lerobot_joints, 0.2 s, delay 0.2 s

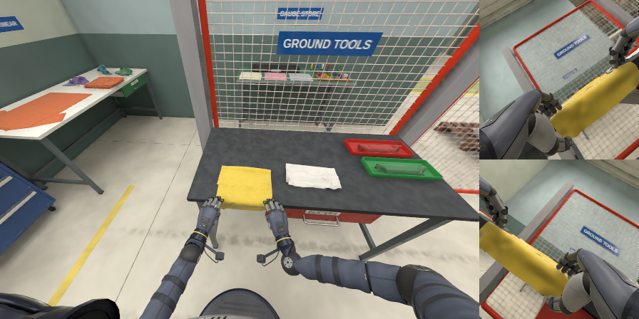R joints 31 35 -96 90 -75 -66 127, 488 -85 840, 77 22 -59, 57 17 81, 55, tips 15 12 124, 21 82 125, 4 82 125, -13 82 122, -28 84 109. L joints -18 6 -11 92 -4 17 6, 482 128 839, 78 -19 -59, -57 14 -81, 55, tips 15 -11 124, 21 -82 125, 4 -82 125, -12 -82 122, -28 -84 109. Torso joints 797. Base. Head 5 45. Camera 131 7 1511, 70 6 -71, 9 -100 0
{"right_j1.pos": 30.8, "right_j2.pos": 35.4, "right_j3.pos": -96.2, "right_j4.pos": 90.1, "right_j5.pos": -75.3, "right_j6.pos": -65.7, "right_j7.pos": 127.4, "right_grip.pos": 58, "right_thumb_x.pos": 14.7, "right_thumb_y.pos": 11.6, "right_thumb_z.pos": 124.2, "right_index_x.pos": 21.1, "right_index_y.pos": 81.7, "right_index_z.pos": 125.3, "right_middle_x.pos": 4.3, "right_middle_y.pos": 82.1, "right_middle_z.pos": 125.4, "right_ring_x.pos": -12.9, "right_ring_y.pos": 81.6, "right_ring_z.pos": 121.8, "right_little_x.pos": -27.8, "right_little_y.pos": 84.5, "right_little_z.pos": 109.0, "left_j1.pos": -17.7, "left_j2.pos": 5.9, "left_j3.pos": -11.4, "left_j4.pos": 91.9, "left_j5.pos": -3.9, "left_j6.pos": 17.4, "left_j7.pos": 5.8, "left_grip.pos": 57, "left_thumb_x.pos": 15.1, "left_thumb_y.pos": -11.4, "left_thumb_z.pos": 124.2, "left_index_x.pos": 20.8, "left_index_y.pos": -81.6, "left_index_z.pos": 125.4, "left_middle_x.pos": 3.9, "left_middle_y.pos": -81.6, "left_middle_z.pos": 125.4, "left_ring_x.pos": -12.4, "left_ring_y.pos": -82.0, "left_ring_z.pos": 122.0, "left_little_x.pos": -27.9, "left_little_y.pos": -83.8, "left_little_z.pos": 109.1, "t1.pos": 797.0, "forward.pos": 0.0, "left.pos": 0.0, "turn_left.pos": 0.0, "pan.pos": 5.0, "tilt.pos": 45.0}

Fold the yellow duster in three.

{"right_j1.pos": 32.2, "right_j2.pos": 38.6, "right_j3.pos": -96.7, "right_j4.pos": 98.1, "right_j5.pos": -70.8, "right_j6.pos": -65.7, "right_j7.pos": 121.5, "right_grip.pos": 99, "right_thumb_x.pos": 14.7, "right_thumb_y.pos": -10.3, "right_thumb_z.pos": 123.8, "right_index_x.pos": 21.1, "right_index_y.pos": 104.1, "right_index_z.pos": 124.9, "right_middle_x.pos": 4.2, "right_middle_y.pos": 104.1, "right_middle_z.pos": 125.4, "right_ring_x.pos": -12.5, "right_ring_y.pos": 103.7, "right_ring_z.pos": 121.9, "right_little_x.pos": -27.3, "right_little_y.pos": 100.0, "right_little_z.pos": 104.4, "left_j1.pos": -20.5, "left_j2.pos": 6.7, "left_j3.pos": -11.6, "left_j4.pos": 100.0, "left_j5.pos": -4.0, "left_j6.pos": 10.2, "left_j7.pos": 5.9, "left_grip.pos": 96, "left_thumb_x.pos": 15.1, "left_thumb_y.pos": 8.7, "left_thumb_z.pos": 124.3, "left_index_x.pos": 20.8, "left_index_y.pos": -102.6, "left_index_z.pos": 125.5, "left_middle_x.pos": 3.9, "left_middle_y.pos": -104.0, "left_middle_z.pos": 125.5, "left_ring_x.pos": -12.4, "left_ring_y.pos": -102.0, "left_ring_z.pos": 121.1, "left_little_x.pos": -27.5, "left_little_y.pos": -100.1, "left_little_z.pos": 104.6, "t1.pos": 796.0, "forward.pos": 0.0, "left.pos": 0.0, "turn_left.pos": 0.0, "pan.pos": 4.9, "tilt.pos": 45.0}
